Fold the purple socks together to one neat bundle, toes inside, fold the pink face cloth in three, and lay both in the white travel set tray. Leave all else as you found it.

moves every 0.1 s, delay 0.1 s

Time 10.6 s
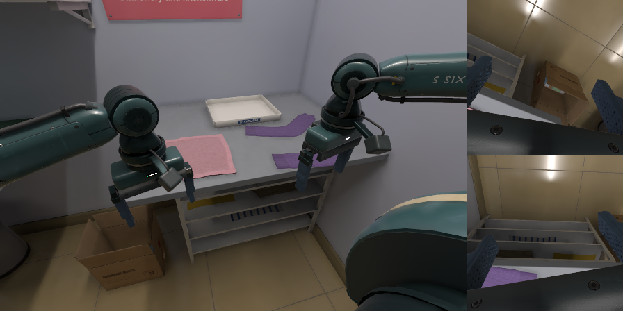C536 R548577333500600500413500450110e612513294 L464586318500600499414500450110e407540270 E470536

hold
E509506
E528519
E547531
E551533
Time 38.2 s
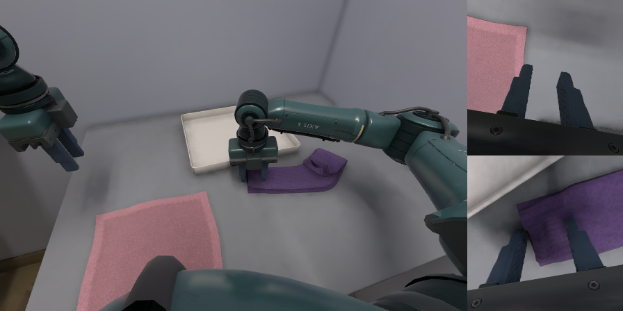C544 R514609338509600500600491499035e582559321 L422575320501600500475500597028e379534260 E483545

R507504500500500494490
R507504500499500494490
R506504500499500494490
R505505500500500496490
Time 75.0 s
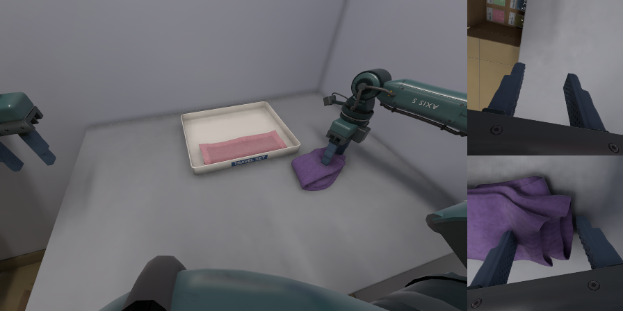C544 R572606354489599492578514561066e617546295 L406572316500600500596500529044e374533250 E483545

R500504500
hold
R500501500
hold
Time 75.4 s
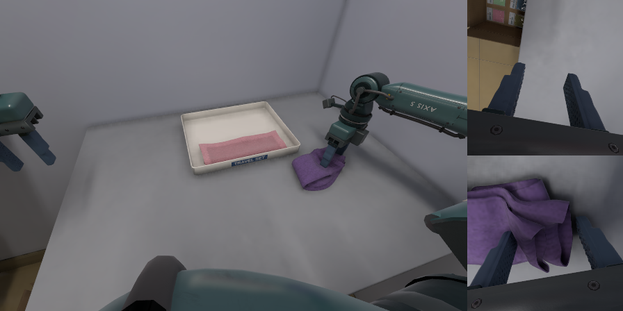C544 R572607354489599492578514561066e617546296 L406572316500600500596500529044e374533250 E483545

hold
hold
hold
R500502500
hold
R500502499
hold
R500502500
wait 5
R498502499500500500460
R497502498500500500460
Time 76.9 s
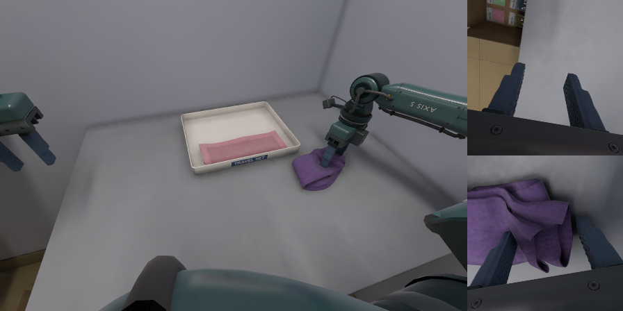C544 R572607354489599492578514561066e617546296 L406572316500600500596500529044e374533250 E483545

R497502497500499500460
R498502498500500499460
R498502498500500499490
R498503498500500499490
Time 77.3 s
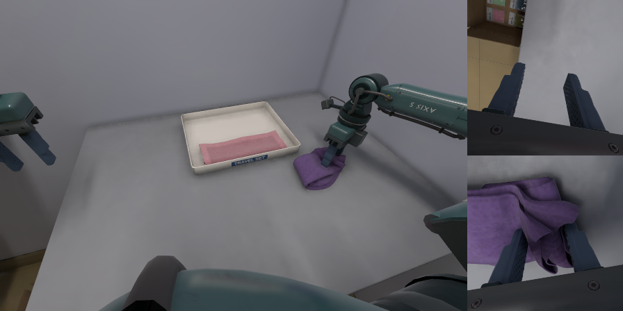C544 R570607353489599491578514561033e617546296 L406572316500600500596500529044e374533250 E483545

R498503498500500499490
R497503497500500500490
R499503499500500500490
R501504500500500499490
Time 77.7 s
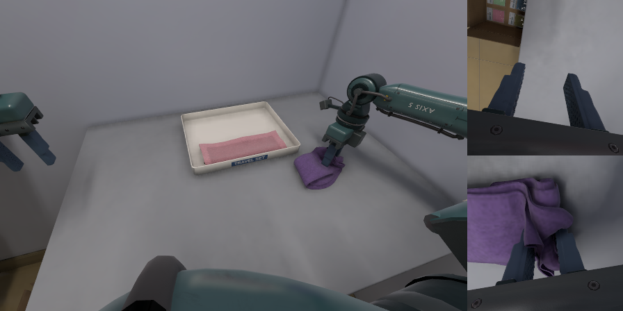C544 R569607352488599491577515562018e617546296 L406572316500600500596500529044e374533250 E483545

R501504500501500499491
R501504500500500499493
R501504500500500500494
R501504500500500500494
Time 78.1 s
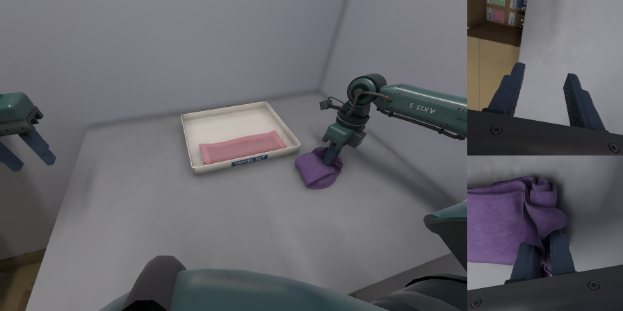C544 R569607352489599491577514562011e617546295 L406572316500600500596500529044e374533250 E483545

R501504500500500499495
hold
hold
hold
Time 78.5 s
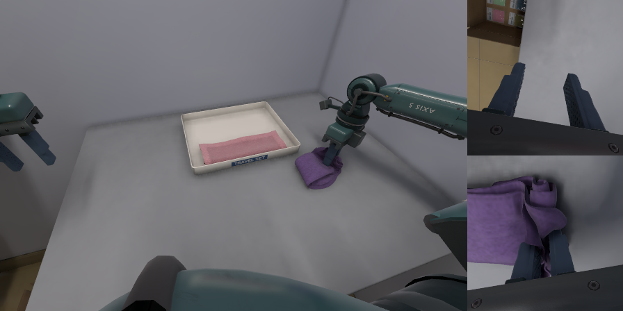C544 R569607352489599491577514562010e617546296 L406572316500600500596500529044e374533250 E483545

R499496499501501500500
R496486497
R493474495501501500500
R492465495501502500500
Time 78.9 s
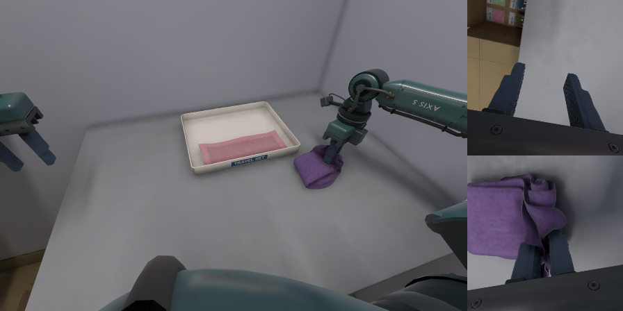C544 R567599350489599493579513560010e618545295 L406572316500600500596500529044e374533250 E483545

R494461496502503500500
R496458497502503500500
R499454500502504501500
R499453504503505501500
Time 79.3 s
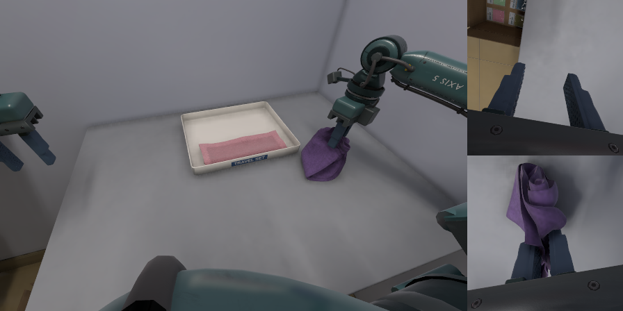C544 R565582349488599496581512557010e618542294 L406572316500600500596500529044e374533250 E483545

R490457511504506500500
R477465517504506500500
R466478522503506500500
R459489526504506500500e471496532
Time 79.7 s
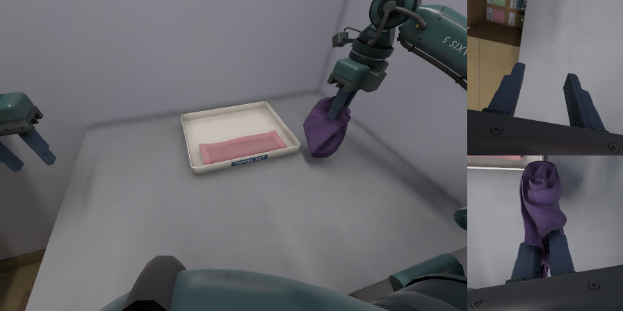C544 R557567356487599503586510550010e611540304 L406572316500600500596500529044e374533250 E483545

R456495527504505500500e468496531
R456496526504505500500e466497529
R456496526504505500500e464497525
R456497526504505500500e463495523
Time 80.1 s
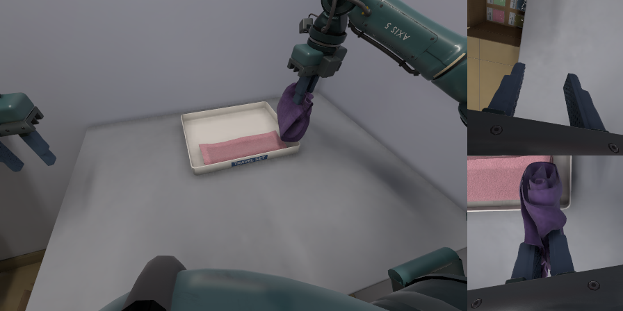C544 R535564369488599510590507543010e596538317 L406572316500600500596500529044e374533250 E483545

R457500524504505500500
R459502522503504500500
R461504521503504500500
R461506521503504500500
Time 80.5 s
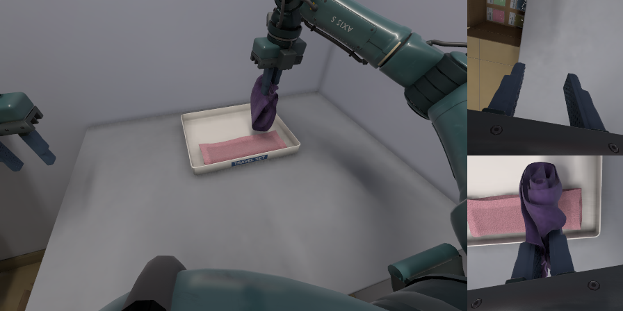C544 R517565379489598514593505537010e579536325 L406572316500600500596500529044e374533250 E483545

R461507520503503500500
R461507520503503500500
R462507520503503500500
R463507519502503500500
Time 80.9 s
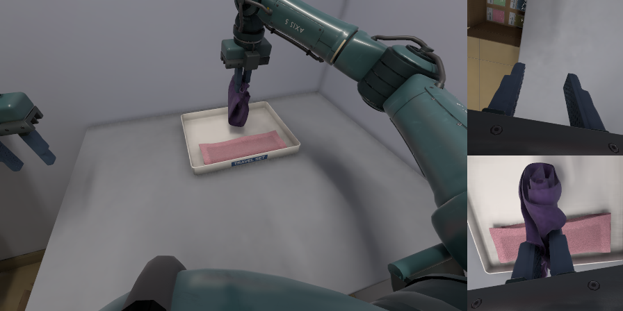C544 R501568387490598517594504534010e560535329 L406572316500600500596500529044e374533250 E483545

R468505516502503500500
R475504513502502500500
R483503510502502500500
R488502507
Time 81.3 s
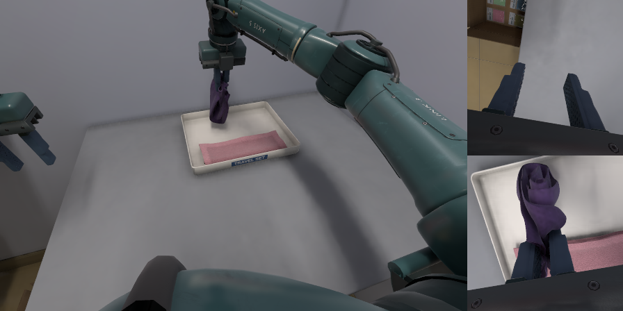C544 R490570393491598520595503530010e544534328 L406572316500600500596500529044e374533250 E483545

R493501504
hold
hold
hold
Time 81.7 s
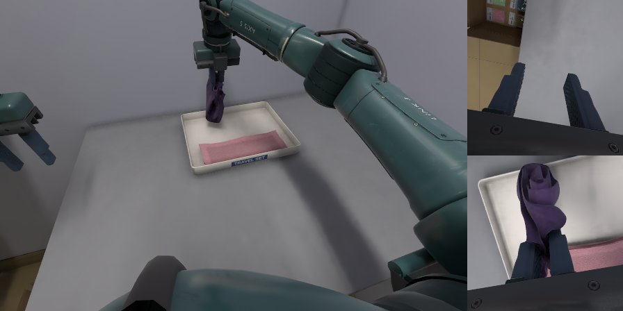C544 R488570394491597520595503530010e542533328 L406572316500600500596500529044e374533250 E483545

hold
hold
hold
hold
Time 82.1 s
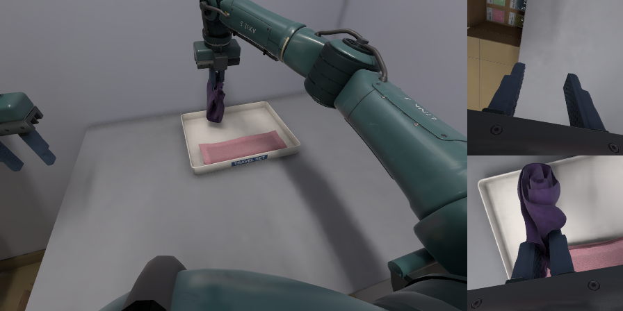C544 R488570394491597520595503530010e542533328 L406572316500600500596500529044e374533250 E483545

hold
hold
hold
hold
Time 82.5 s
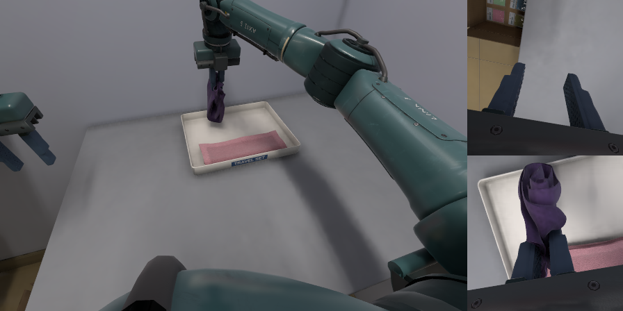C544 R488570394491597520595503530010e542533328 L406572316500600500596500529044e374533250 E483545

hold
R503512501498500504500
R507524502496499509500
R513530503494497512500
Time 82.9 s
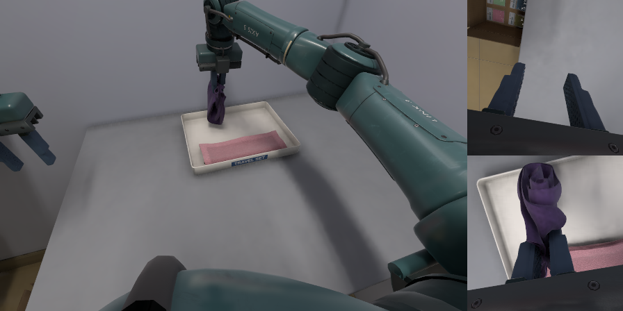C544 R490575394484597517595510531010e546537329 L406572316500600500596500529044e374533250 E483545

R518531505494497514500
R523528507495497514500
R527524508497497514500
R527522508498498511500
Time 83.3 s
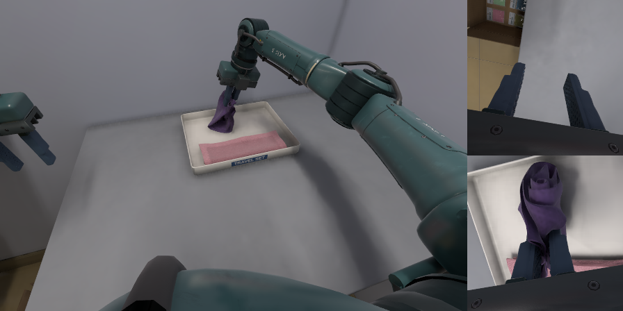C544 R499587397464593509589531534010e558547328 L406572316500600500596500529044e374533250 E483545

R524523507499499507500
R521523506501500503500
R519522506502500500500
R516519505502500500500
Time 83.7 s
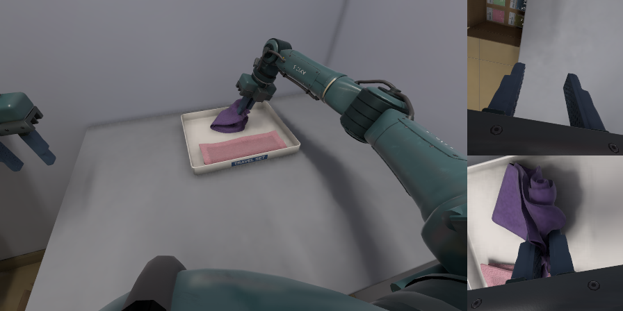C544 R510598400458590510586536536010e564552327 L406572316500600500596500529044e374533250 E483545

R512515504
R507508502
hold
hold
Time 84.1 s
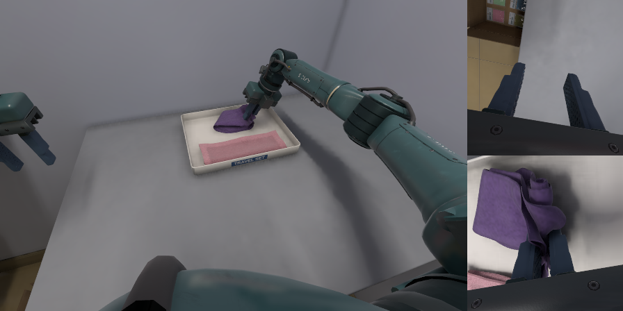C544 R513602401458590511586536536010e565554327 L406572316500600500596500529044e374533250 E483545

hold
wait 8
R502499501500500496540
R505499501500500492500
R505499501499500493500
